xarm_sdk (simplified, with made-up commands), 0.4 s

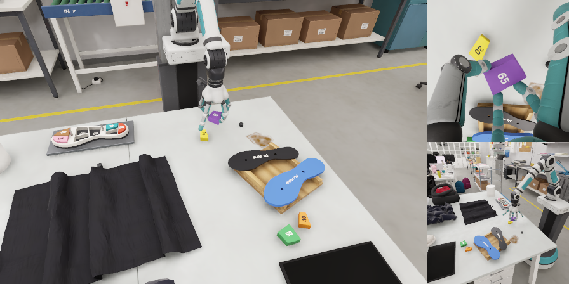R 561 20 112, 0 1 -100, 48 88 1, 53, tips 0 -31 147, 104 -34 136, 21 29 147, -21 30 147, -104 -34 137. Base. Camera 1434 -246 765, -72 22 -66, 27 96 2
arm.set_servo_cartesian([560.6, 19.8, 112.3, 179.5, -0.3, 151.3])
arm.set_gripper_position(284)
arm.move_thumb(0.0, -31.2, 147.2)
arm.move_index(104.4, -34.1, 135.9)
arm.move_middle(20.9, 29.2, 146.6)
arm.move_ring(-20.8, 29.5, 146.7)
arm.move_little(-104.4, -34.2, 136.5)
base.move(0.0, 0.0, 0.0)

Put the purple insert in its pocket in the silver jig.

arm.set_servo_cartesian([527.7, -110.3, 112.5, 180.0, 0.0, 114.8])
arm.set_gripper_position(206)
arm.move_thumb(0.0, -27.0, 145.5)
arm.move_index(104.1, -34.0, 136.2)
arm.move_middle(19.1, 26.3, 145.6)
arm.move_ring(-18.9, 25.7, 145.7)
arm.move_little(-107.6, -35.3, 133.7)
